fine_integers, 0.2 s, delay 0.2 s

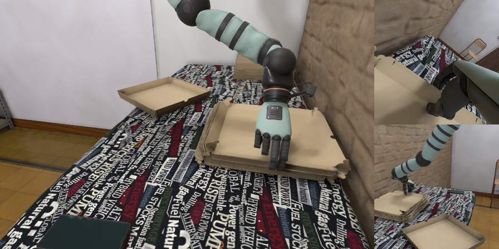R 482 -257 42, 0 -1 -100, -2 -100 1, 39, tips 15 20 124, 23 74 125, 5 74 125, -11 40 67, -27 38 60. Base. Camera 397 -755 392, -24 85 -48, 97 25 -3
48170,-25738,4204,31292,-364,71,3933,1460,1961,12402,2291,7389,12530,500,7400,12486,-1130,4016,6658,-2708,3780,5980,0,0,0

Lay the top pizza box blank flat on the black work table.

48103,-25664,4089,31240,-352,-51,3129,1531,2456,12397,2291,6889,12530,500,7000,12487,-1129,4091,6606,-2709,3779,5988,1,-1,0
